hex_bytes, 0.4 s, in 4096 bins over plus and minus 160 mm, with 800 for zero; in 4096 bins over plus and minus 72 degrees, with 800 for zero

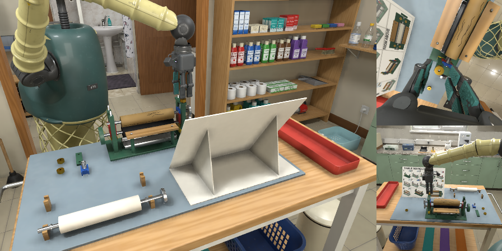R -21 350 963, 0 100 -1, -49 1 87, 42. Base. Camera 1439, 0 46 89, 100 0 0

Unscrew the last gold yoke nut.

7F48018B380280C802AC4800800800
